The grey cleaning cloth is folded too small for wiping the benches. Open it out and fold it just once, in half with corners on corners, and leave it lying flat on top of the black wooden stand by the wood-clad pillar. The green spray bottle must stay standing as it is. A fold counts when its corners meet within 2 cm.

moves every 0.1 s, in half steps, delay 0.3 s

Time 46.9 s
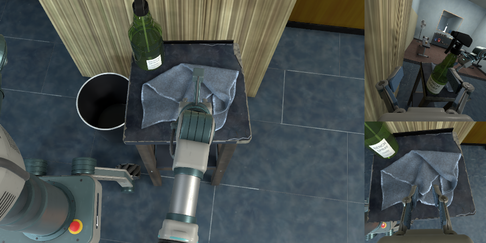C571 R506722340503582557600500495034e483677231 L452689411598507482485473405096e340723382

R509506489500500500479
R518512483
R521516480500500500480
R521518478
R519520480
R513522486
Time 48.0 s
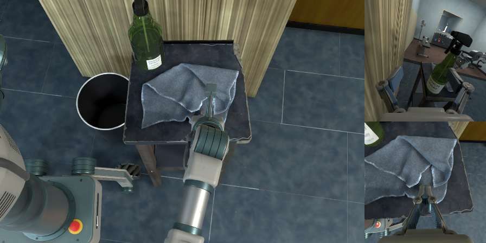C571 R513731334502582557600500495000e482682229 L452689411598507482485473405096e340723382

R528498505
R526494503500500500510
R516484498502500499506
R503470495501500498515
R487456497
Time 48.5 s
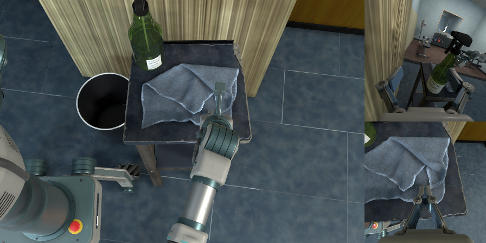C571 R518732336502582557600501496000e482683232 L452689411598507482485473405096e340723382

R473452501500500500525
R461464509
R452480515500500500512
R457492516
R468494511
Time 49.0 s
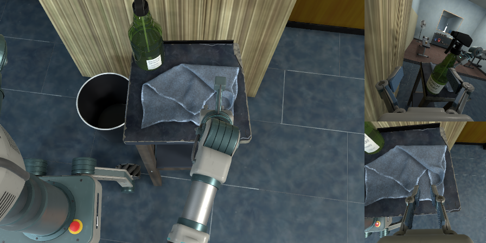C571 R516723336503582557600500495029e482679231 L452689411598507482485473405096e340723382

R481496505
hold
hold
hold
R492496492
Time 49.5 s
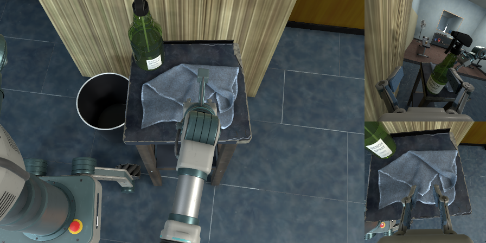C571 R508722339503582557600500495036e483677231 L452689411598507482485473405096e340723382

R481496485
R466496474
R455498465
R452498462
R452496463
R463496473
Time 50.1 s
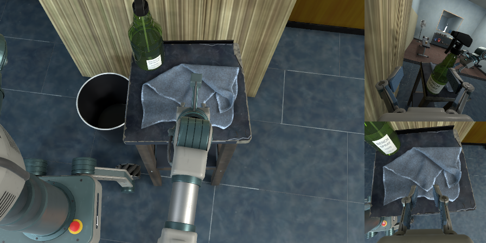C571 R503722336503582557600500495036e483677228 L452689411598507482485473405096e340723382

R474498482
R487498491
hold
hold
R514498515500498500503
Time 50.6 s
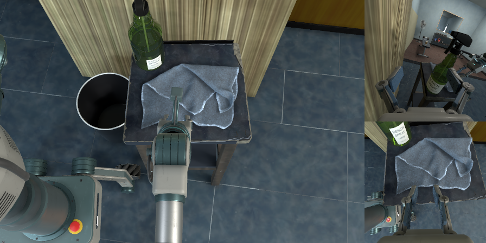C571 R494722328503582557600500495036e482676218 L452689411598507482485473405096e340723382

R532502533500496500508
R546508547500494500500
R551512550500494500500
R539522537
R520532521501498498500
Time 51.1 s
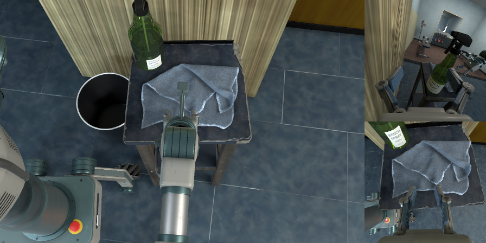C571 R499723333501582557600500498044e482677222 L452689411598507482485473405096e340723382

R508530506
R502518499
hold
hold
hold
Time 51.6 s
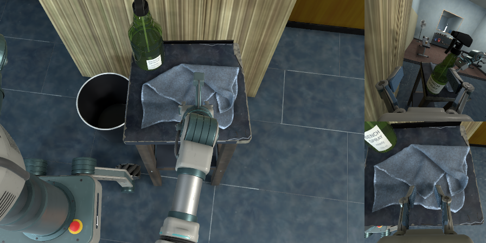C571 R506730341499582557600500501044e482682233 L452689411598507482485473405096e340723382

hold
R499498498500500500493
R499496498
hold
hold
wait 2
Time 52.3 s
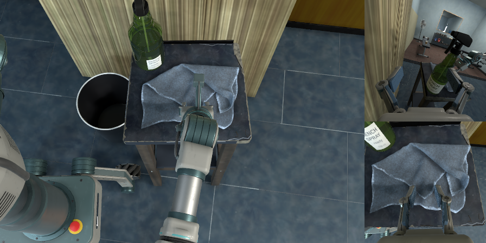C571 R506731341500582557600500501044e482682233 L452689411598507482485473405096e340723382

R498496499500500500493
R498494499
R498490499500500500490
R497490497500500500490
R497490497500500500490
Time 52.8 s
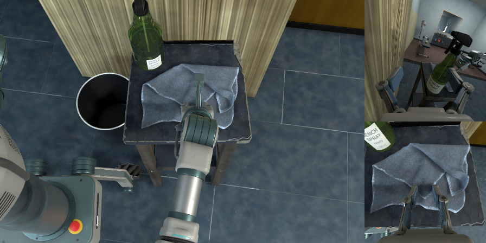C571 R506731341500582557600500501030e482682233 L452689411598507482485473405096e340723382

R498492499500500500495
R499492498500500500495
hold
R498494499
R498496499502500499495
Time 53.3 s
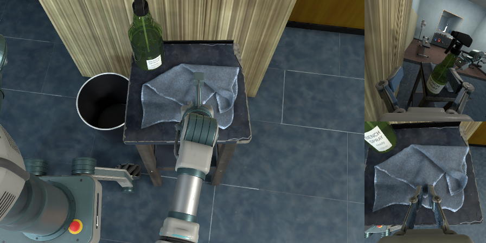C571 R506729341500582557600500500012e482681233 L452689411598507482485473405096e340723382

hold
R498498499500500500500
R498496499
hold
R498494499
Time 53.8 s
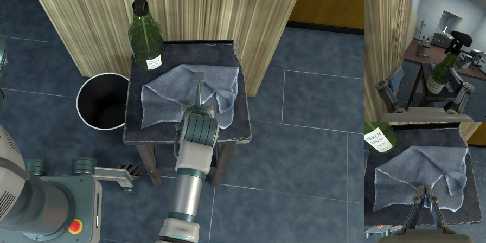C571 R506729341500582558600500500002e482681233 L452689411598507482485473405096e340723382

R498490499
R492482500
R488474503e502482506
R487474506
R489478505
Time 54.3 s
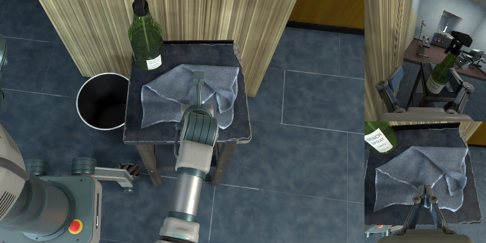C571 R506728341500582557600500500002e482681233 L452689411598507482485473405096e340723382

R492486502
R496492499
hold
hold
R492490500500502500500
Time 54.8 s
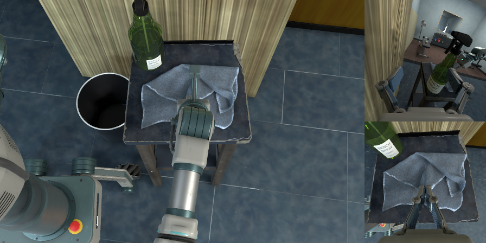C571 R504723342500582557600500500002e483677234 L452689411598507482485473405096e340723382

R485480504500506500500
R475466509500512500500
R466456514500516500500
R459452518500518500500
R453456517500520500500
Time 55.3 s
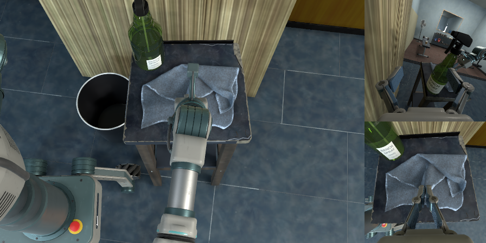C571 R502721343501582557600500498002e483676234 L452689411598507482485473405096e340723382

R449462516500524500500
R446468515500526500500
R448480506500528500500
R453496496500530500500
R458514485500530500500
